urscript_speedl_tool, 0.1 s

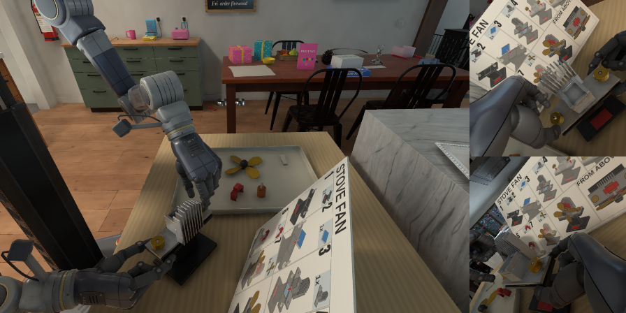R -152 414 284, 57 18 80, 82 1 -58, 29, tips 14 17 124, 15 77 125, 6 45 63, -10 43 56, -22 41 51. L -83 365 381, 0 100 0, -67 0 74, 19, tips 16 -23 124, 15 -72 126, 6 -43 71, -10 -41 63, -22 -40 56. Base. Camera 497, 0 56 83, 100 1 0

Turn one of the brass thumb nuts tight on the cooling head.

speedl(in_tool([0.000, 0.000, 0.000, 0.00, 0.00, 0.00]), a=5) # right
rq_move(218) # right
set_thumb([0.000, 0.000, 0.000]) # right
set_index([0.000, 0.000, 0.000]) # right
set_middle([0.000, 0.000, 0.000]) # right
set_ring([0.000, 0.000, 0.000]) # right
set_little([0.000, 0.000, 0.000]) # right
speedl(in_tool([0.003, -0.003, -0.005, 0.00, 0.00, 0.00]), a=5) # left
rq_move(205) # left
set_thumb([0.000, 0.000, 0.000]) # left
set_index([0.000, 0.000, 0.000]) # left
set_middle([0.000, 0.000, 0.000]) # left
set_ring([0.000, 0.000, 0.000]) # left
set_little([0.000, 0.000, 0.000]) # left
set_base([0.000, 0.000, 0.00])
